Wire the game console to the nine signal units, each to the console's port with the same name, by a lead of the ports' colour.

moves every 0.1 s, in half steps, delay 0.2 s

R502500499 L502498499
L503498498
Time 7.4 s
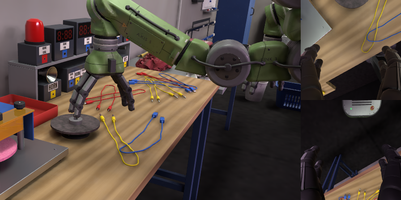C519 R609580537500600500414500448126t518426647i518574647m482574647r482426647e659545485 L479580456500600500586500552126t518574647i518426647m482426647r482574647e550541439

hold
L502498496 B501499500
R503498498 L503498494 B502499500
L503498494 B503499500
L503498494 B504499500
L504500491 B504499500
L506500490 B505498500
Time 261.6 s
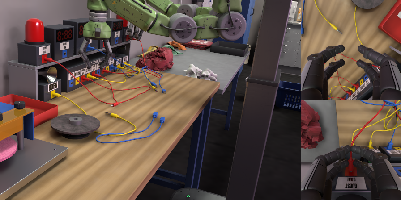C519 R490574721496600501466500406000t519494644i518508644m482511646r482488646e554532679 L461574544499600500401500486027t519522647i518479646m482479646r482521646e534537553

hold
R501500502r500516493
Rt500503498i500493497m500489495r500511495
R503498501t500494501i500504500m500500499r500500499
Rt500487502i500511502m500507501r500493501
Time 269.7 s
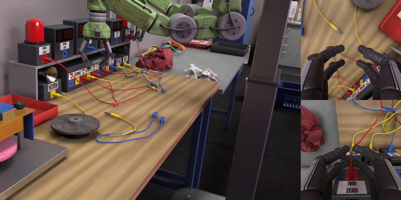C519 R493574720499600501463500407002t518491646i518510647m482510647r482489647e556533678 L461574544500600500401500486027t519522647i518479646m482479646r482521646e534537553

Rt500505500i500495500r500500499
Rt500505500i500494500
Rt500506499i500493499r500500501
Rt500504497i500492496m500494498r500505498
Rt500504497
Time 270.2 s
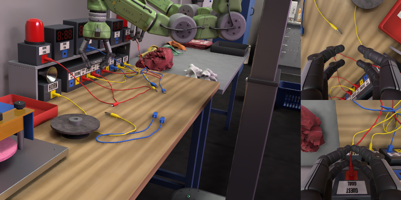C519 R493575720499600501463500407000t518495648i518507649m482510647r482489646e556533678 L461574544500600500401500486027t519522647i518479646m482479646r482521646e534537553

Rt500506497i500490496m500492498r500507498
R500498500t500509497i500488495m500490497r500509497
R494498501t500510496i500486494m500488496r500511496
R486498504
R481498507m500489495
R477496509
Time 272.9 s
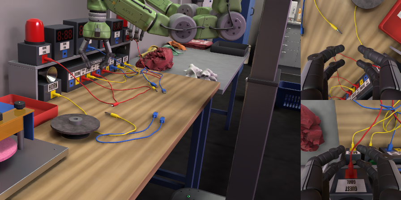C519 R492575720499600501463500407024t518480646i518520647m482520646r482480646e555532678 L461574544500600500401500486027t519522647i518479646m482479646r482521646e534537553

R504496500
R506494499t500499500i500501500m500501500r500499500
R515488491t500498500m500502500r500498500
R527482479
R538484459500488500500m500501500
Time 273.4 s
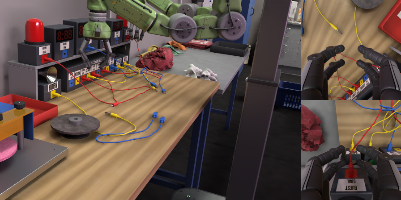C519 R493573719498600501463500407025t518480646i518520647m482520646r482480646e556532678 L461574544500600500401500486027t519522647i518479646m482479646r482521646e534537553

R545494439499470498500
R542504429499452498500
R533512430499436498500
R524518435499426498500
R521522437498424497500
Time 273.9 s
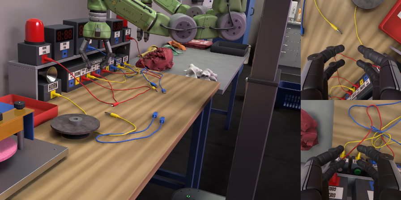C519 R503573702498600501503501400026t518478646i518521647m482521646r482479646e567534667 L461574544500600500401500486027t519522647i518479646m482479646r482521646e534537553

R522524438498424497500e527518470 Le498498501
R521526437499424498500e528526472 Le500496500
R518528436500426500500
R516526437500426500500
R517528439499426498500
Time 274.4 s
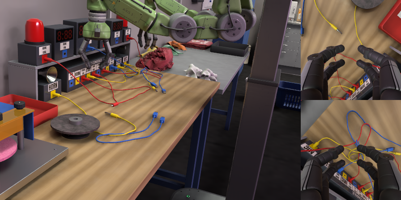C519 R507579686500600500562501422026t518478646i518521647m482521646r482479646e576538658 L461574544500600500401500486027t519522647i518479646m482479646r482521646e534536553

R515532440501426497500
R514532441500424500500
R513534439500424500500
R514536441500426500500
R514536441500426500500
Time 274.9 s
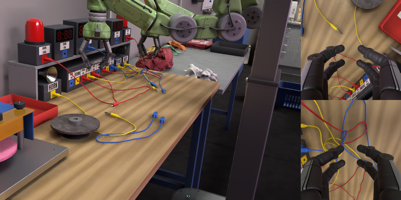C519 R510588670500600501598500482026t518478646i518521647m482521646r482479646e584541652 L461574544500600500401500486027t519522647i518479646m482479646r482521646e534536553

R513538443500426500500
R511540445500426500500
R510542446498432501500
R511548447498444501500
R508546458500462500500
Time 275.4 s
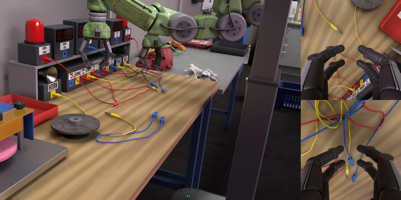C519 R513600652500600502585499553026t518478646i518521647m482521646r482479646e590544649 L461574544500600500401500486027t519522647i518479646m482479646r482521646e534536553

R506538475500484500500
R505524488
hold
hold
R503502501
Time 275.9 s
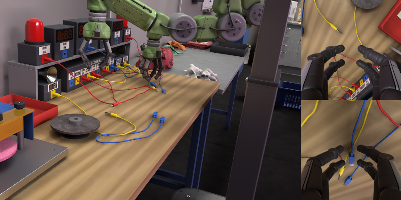C519 R513607647499600502578499563026t518478646i518521647m482521646r482479646e591547648 L461574544500600500401500486027t519522647i518479646m482479646r482521646e534536553

R504516502498504501500
R504530502498506501500t500502500i500497500m500498500r500502500
R504530502t500504500i500494500m500495500r500504500
R504524502499502503500t500504500r500504500
R503520501t500504500i500494500m500495500r500505500
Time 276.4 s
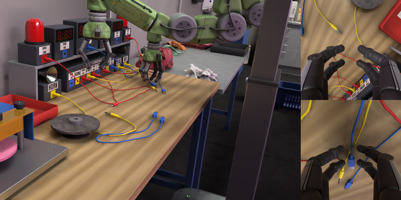C519 R514613647499600501580500560021t518481646i518518647m482519646r482481646e591549649 L461574544500600500401500486027t519522647i518479646m482479646r482521646e534536553

R503518501t500504500m500495500r500505500
R503512501t500504500i500497500r500504500
Rt500501500i500498499m500499500r500501500
R502514499t500505498i500490496m500491497r500509497
Rt500512495i500480491m500481492r500519492
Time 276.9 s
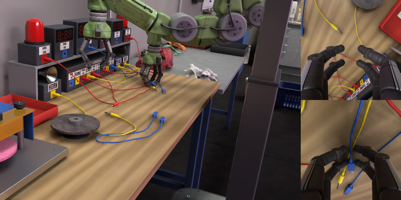C519 R514615648498600501580501560012t518486646i518513647m482516646r482485646e592550649 L462573544499600500401499486027t519522647i518479646m482479646r482521646e534536553

Rt500518492i500473486m500472487r500527487
Rt500513494i500481490m500476489r500524489
Rt500514493i500479488m500473487r500527487
hold
hold
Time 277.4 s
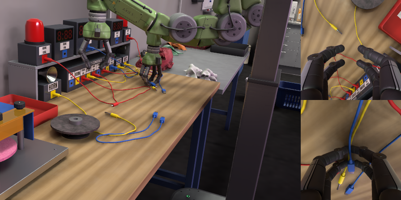C519 R513615647498600500580502560000t518491644i518505643m482513645r482487645e592551649 L461574544500600500401500486027t519522647i518479646m482479646r482521646e534536553

R505488504t500514493i500479488
R504464507502504499500
R498440513503528501500r500528486
R497432518502554499500m500473487
R493436523499570498500i500479488
R487444526500580500500t500515492
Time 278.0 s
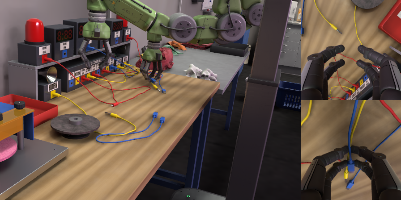C519 R513605650499600501591501542000t518491644i518505644m482513645r482487645e591548649 L461574544500600500401500486027t519522647i518479646m482479646r482521646e534536553

R485450530500582500500
R484452532500582500500
R484456535499582498500
R480458537499584498500
R480460540500584500500
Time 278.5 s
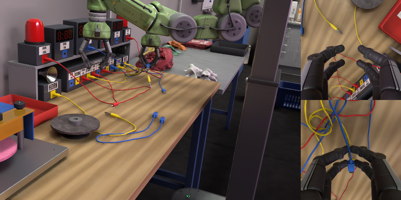C519 R509592657500600501597501475000t518491644i518505644m482513645r482487645e584545650 L461574544500600500401500486027t519522647i518479646m482479646r482521646e534536553

R478462541502582499500
R476466542502582499500
R474468543500582500500
R473470544500582500500i500478488m500472486e460480519
R473472544500582500500e461474521
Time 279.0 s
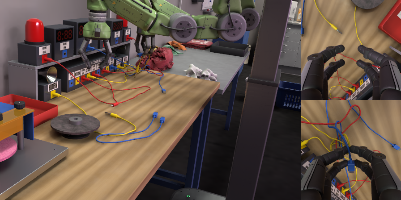C519 R502582669501600500544500410000t518491644i518505644m482513645r482487645e574542654 L461574544500600500401500486027t519522647i518479646m482479646r482521646e534536553

R471476545500582500500e459476522
R466480545500580500500e459472522 Le498502501
R459480548501564502500e453468526 Le497504499
R451482550501546502500
R453490539501524502500
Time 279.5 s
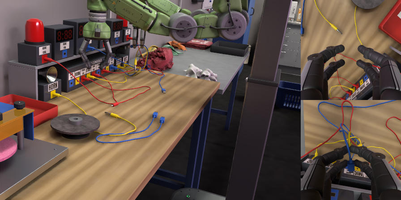C519 R492575682502600499474499403000t518491645i518504644m482513646r482487646e562534660 L461573544499600500401499486027t519522647i518479646m482479646r482521646e534536553

R464494526501508502500
R483496510i500479487
hold
hold
hold
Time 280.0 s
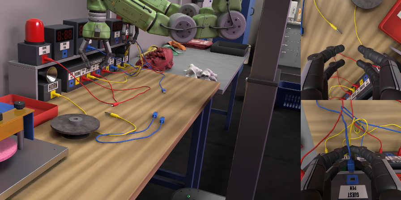C519 R484574688502600499463499407000t518491645i518504644m482513646r482487646e554532664 L461574544500600500401500486027t519522647i518479646m482479646r482521646e534536553

hold
hold
R501500502
R501502502
R503500501
